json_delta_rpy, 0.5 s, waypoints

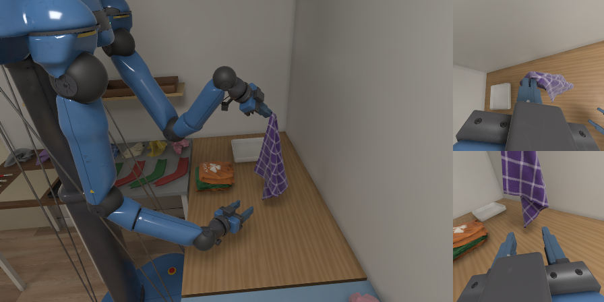R 463 -114 184, 72 67 -18, 69 -73 0, 50. L 579 16 504, 69 23 -69, -28 -80 -54, 2. Camera 319 -837 895, 10 84 -53, 99 -15 -5

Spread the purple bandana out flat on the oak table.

{"left": {"position": {"x": 0.3, "y": 3.6, "z": -3.7}, "rotation": {"roll": -5.7, "pitch": -1.5, "yaw": 12.0}, "grip": 0.00}}
